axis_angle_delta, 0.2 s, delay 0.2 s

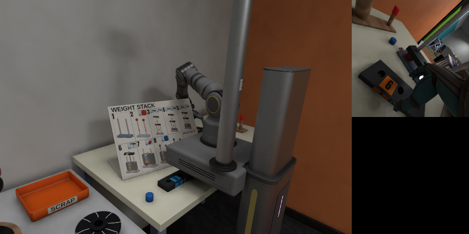R 391 -300 51, 0 0 -100, -96 -29 0, 69, tips 13 -1 104, 17 80 105, 3 80 105. Base. Camera -386 759 515, 64 -71 -30, -73 -68 5

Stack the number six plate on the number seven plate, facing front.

position: 0.0 0.2 -3.3; rotation: 0.94 -0.33 -0.01 0.5; thumb: 0.0 0.0 0.0; index: 0.1 0.0 0.0; middle: 0.0 0.0 0.0
base: 0.0 0.0 0.0
